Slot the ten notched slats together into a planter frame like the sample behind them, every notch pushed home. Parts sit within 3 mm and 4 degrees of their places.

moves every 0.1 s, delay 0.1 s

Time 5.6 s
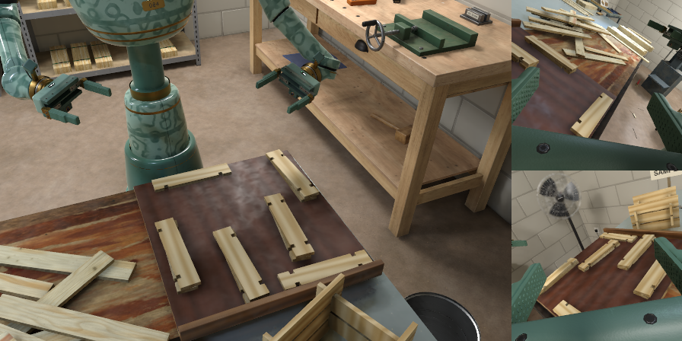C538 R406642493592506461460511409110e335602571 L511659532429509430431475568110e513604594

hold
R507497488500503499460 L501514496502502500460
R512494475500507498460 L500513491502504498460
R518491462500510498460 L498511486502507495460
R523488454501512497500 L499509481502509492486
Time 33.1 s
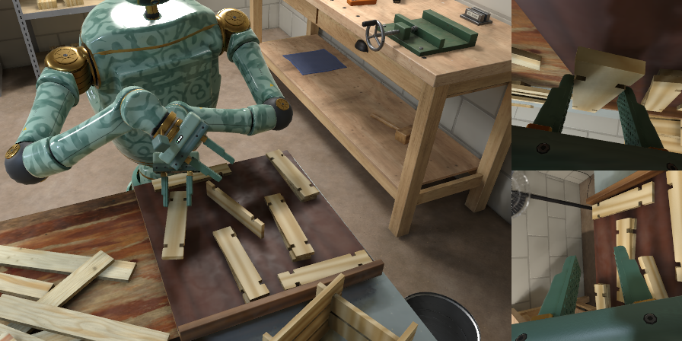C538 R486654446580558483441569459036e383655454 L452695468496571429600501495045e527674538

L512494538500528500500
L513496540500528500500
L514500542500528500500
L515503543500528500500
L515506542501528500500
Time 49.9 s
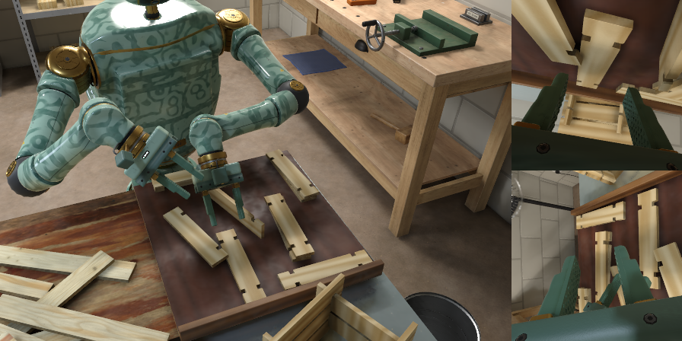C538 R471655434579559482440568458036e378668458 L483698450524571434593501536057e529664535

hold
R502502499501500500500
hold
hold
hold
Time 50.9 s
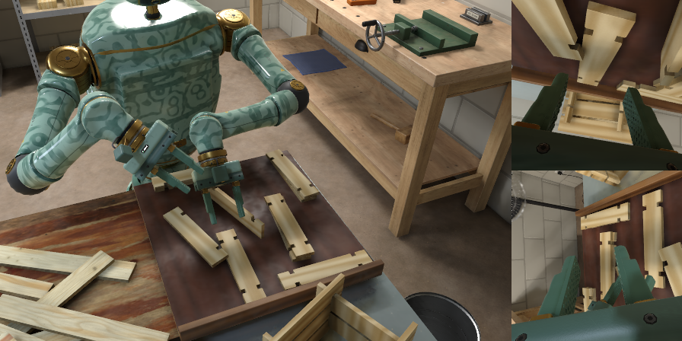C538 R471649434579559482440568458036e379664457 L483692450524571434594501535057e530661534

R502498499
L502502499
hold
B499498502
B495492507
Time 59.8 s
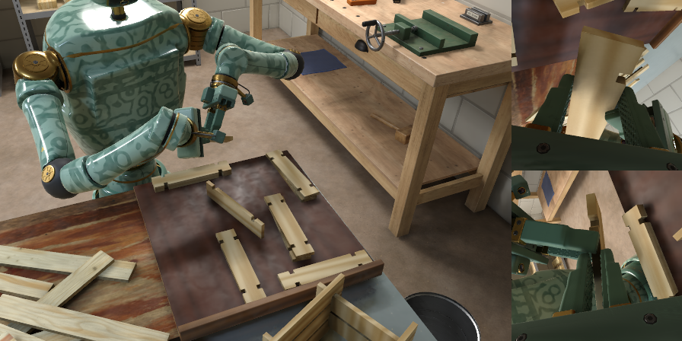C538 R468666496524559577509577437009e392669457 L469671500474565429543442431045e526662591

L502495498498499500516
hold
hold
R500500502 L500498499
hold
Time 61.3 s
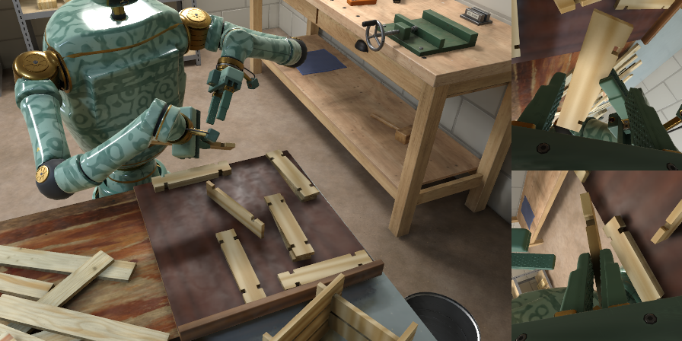C538 R470669492535571561497566425009e390668456 L473662507475564427545441433061e528656599

R498515467481520500500 L504503488500493503500
R497518462481520500500e483505497 L504505484501492504500
R496520458481520500500 L503508481501491504500
R495522455481520500500 L503510480500491505500
R494523455481520500500 L501511480500491505500
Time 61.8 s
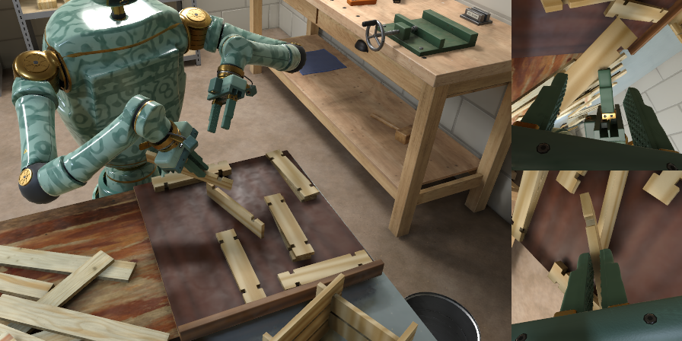C538 R468680470550585514464535413009e379670453 L475666498481563425559446440057e527659592

R493523455481521499500 L500512480500491505500
R493523457481521500500 L500512481501491504500
R493523460481520500500 L500512483501491504500
R493522464481519500500e496515507 L499512486500490505500
R493523470483517500500e497517509 L499513488500490506500
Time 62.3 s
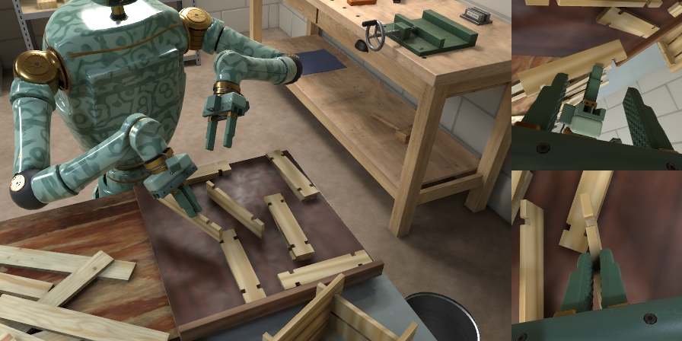C538 R466691450549582471437510423009e374675454 L475671489487563423572452449057e524663585

R495522479488512500500 L499511492500491505500
R497521487494506500500 L499509495500493503500
R498515495 L499507498500495502500
R499507499
hold
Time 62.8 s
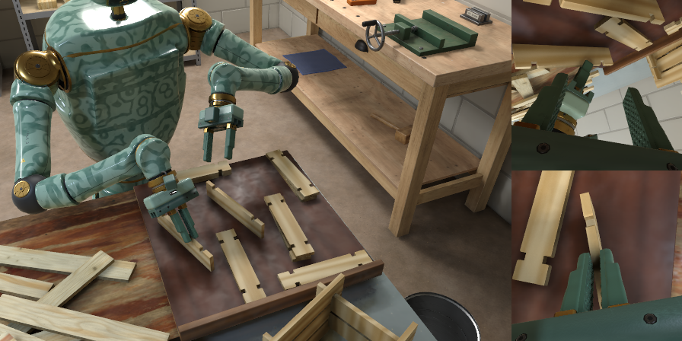C538 R464701441543577453426500433009e372681457 L475677485493562422581458459057e521668581

hold
hold
R500497500
R500496500500501500500
R499495502501501501500
R498495504
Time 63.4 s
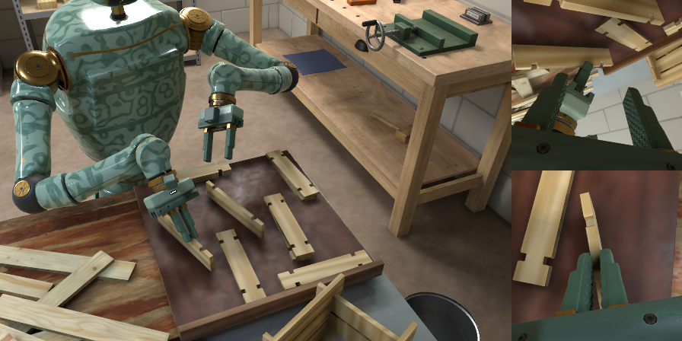C538 R464700441543577453426500433009e372681457 L475677485493562422581458459057e521668581

R499496503
R500498501500500501500
hold
hold
R499501501
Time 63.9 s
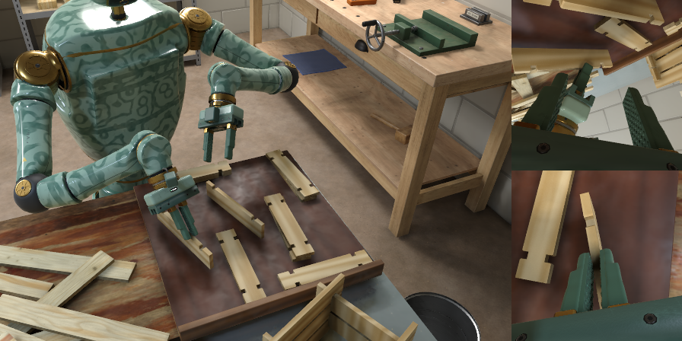C538 R464699442541578453426499433009e373680457 L475677485493562422581458459057e521668581

R499503502500500499500
R499504501
R499503501
R499503500
R500503500
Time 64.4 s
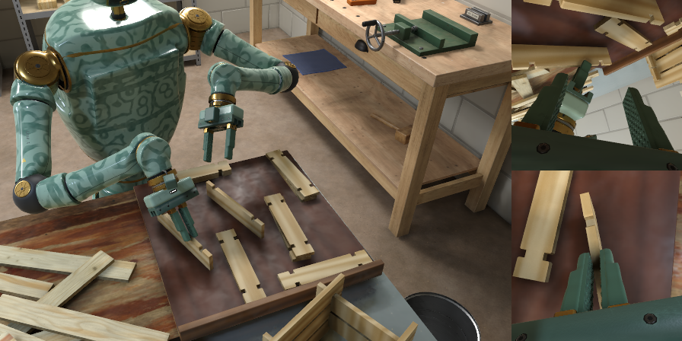C538 R463701442542578453426500433009e372681458 L475677485493562422581458459057e521668581

R500503500
R500502501
R499502501
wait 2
R499501501
R499501501500500501533
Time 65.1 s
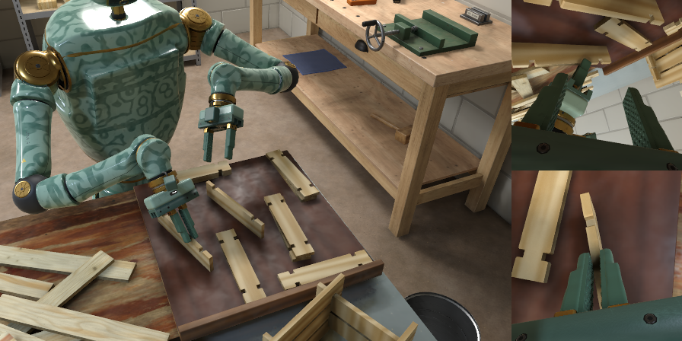C538 R464702442542577453426500433009e372681458 L475677485493562422581458459057e521668581

hold
hold
hold
R500498500
R500493500
R500486501
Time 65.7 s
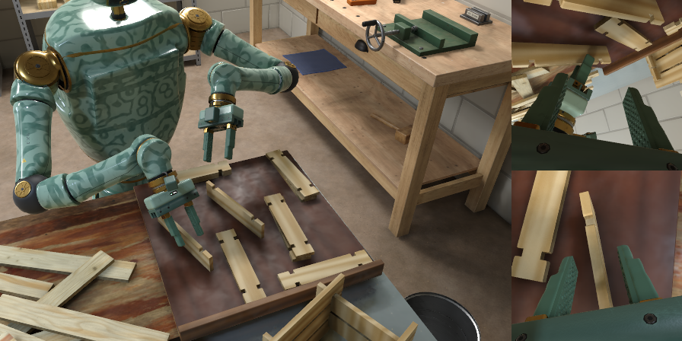C538 R463701442542578453426499433042e373681457 L475677485493562422581458459057e521668581

R500472501
R500464501
R500473500
R500490500
hold
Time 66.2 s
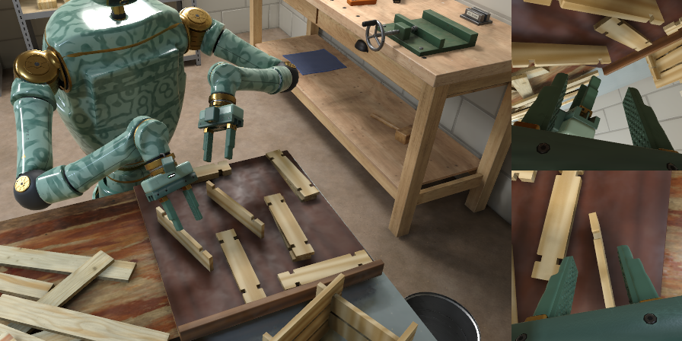C538 R464689442542578453426499433042e376676455 L475677485493562422581458459057e521668581

hold
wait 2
R499495501502500498494 L500500498501496502500
R498489501504500496500 L501500495501491505500
R497483501505500495500 L502502490501487507500
R495478502506499494500 L504505485501483509500
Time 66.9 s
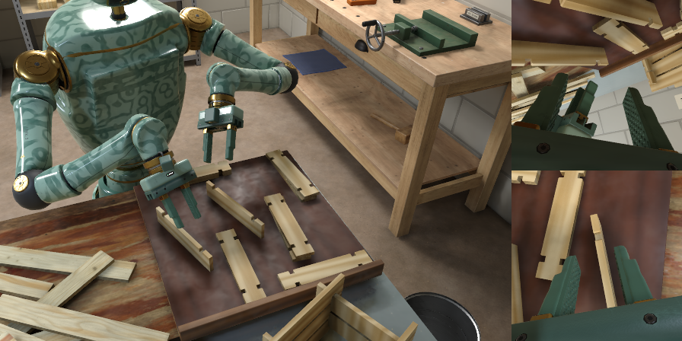C538 R463686442544578456426505433036e374674454 L476677484497563422586462466057e520669578

R493471502508499492500 L505509476501480511500
R490464501509500491500 L506512469501478512500
R488459501509500491500e489485492 L507516463501478512500
R487457502509500491500e489484492 L507519460501478512500
R487458502510500491500e488483492 L507521461502478511500
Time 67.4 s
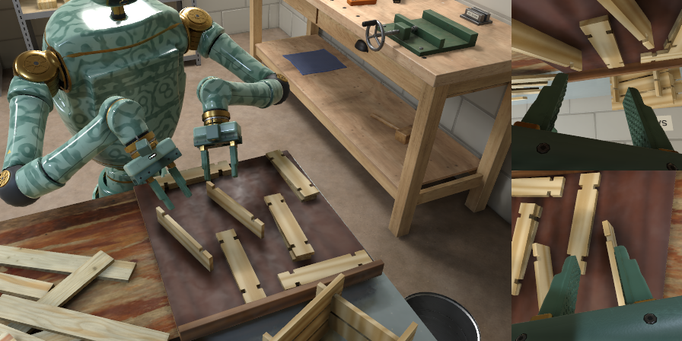C538 R458669443556576467428525435036e368667450 L479683468512566426598482500057e510673563

R488461501510499491500 L507521464502478511500
R491467502509499491500 L506522469501480510500
R493474502509500491500 L505522476500483509500
R496484502507500493500 L503521486500490505500
R497492501504500496500 L501518493500496502500
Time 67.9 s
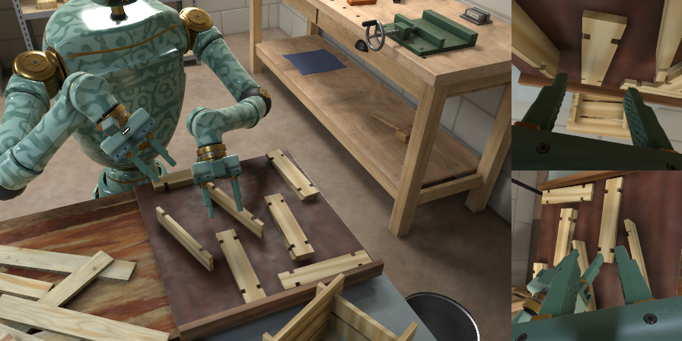C538 R453652444568571480434547441036e363662448 L482695452524571434594500534057e497676551

R499498501502500498500 L500511498
L500503500
hold
hold
L502506494499500500500
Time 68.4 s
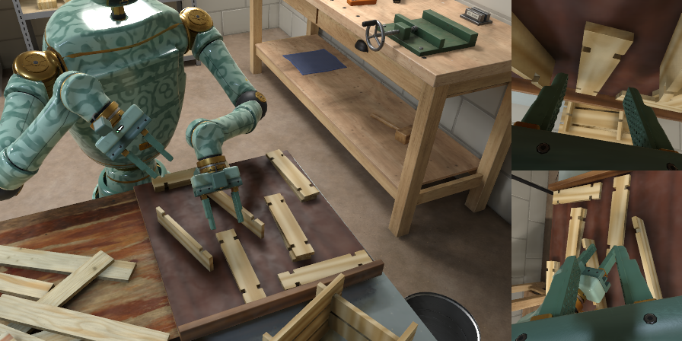C538 R453651444570569482436550442036e362662448 L482699450524572435594501535057e497677551

L504513489
L505518487499500500500
L504518487
L503516491
L502512495
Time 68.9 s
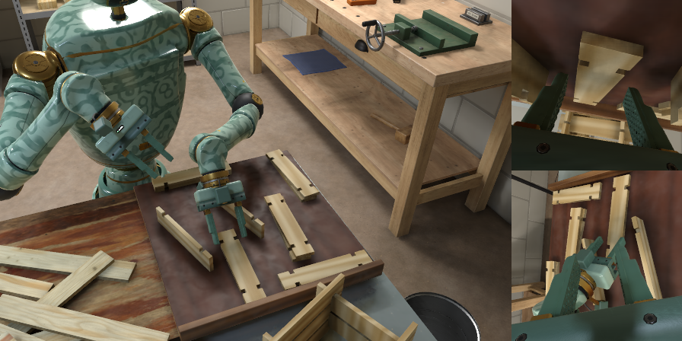C538 R453651444570569482435550442036e362662448 L484707444524571434593501536057e494678549

L501508498
L500505500499500500460
L499502500499500500460
L500500501500500500460
L500500501500500500490
R500499500 L500499501500500500490
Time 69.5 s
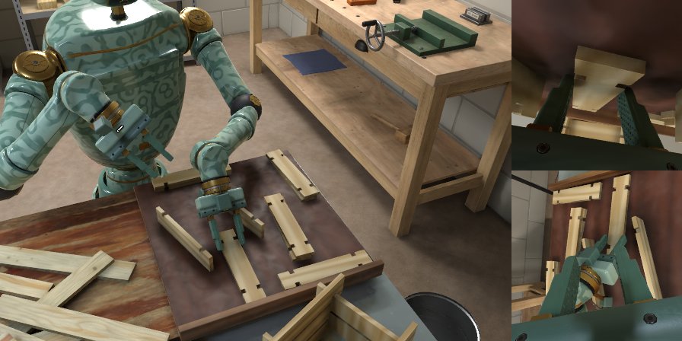C538 R453651444570569482436550442036e362662448 L485710443524570433593501535045e493679549

R500498500502502499500 L500490501500500500490
R501498500504505497500 L500479501500501501500
R503500499507511494500 L499471503500504504500
R505503497509516492500 L499467506500508507500e516487505
R508508496511518490500e503516506 L498464508499513512500e522485509
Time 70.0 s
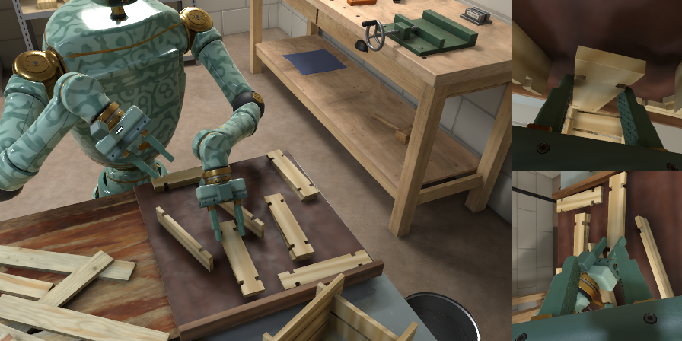C538 R454651443572566478432560457036e362664449 L484699445517572432595506530045e497675550

R510512494513519489500e505521508 L497462510499517516500
R512517493513520489500 L497460512499520519500
R514519492513520490500 L496459514499521519500
R515520492512519490500 L496463514499520519500
R516519492511518490500 L496469512498520519500
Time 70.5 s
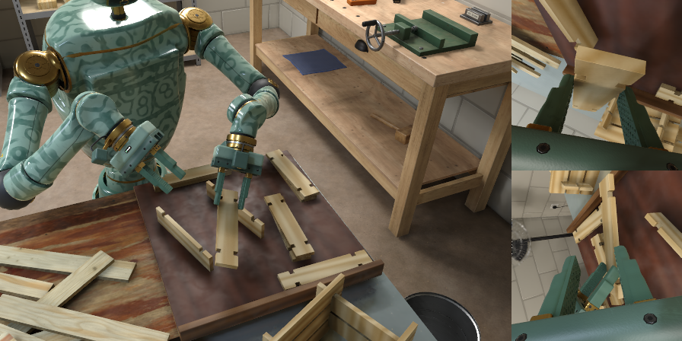C538 R460659440574559468436577494036e365673452 L483681451476570433594533500045e506669555

R514517493509515492500 L496477510498519518500
R513514494506510495500 L496484507498516515500
R512511495503505498500 L496491505499511511500
R511509496 L497496503500507507500
R506505498 L499498502500504503500
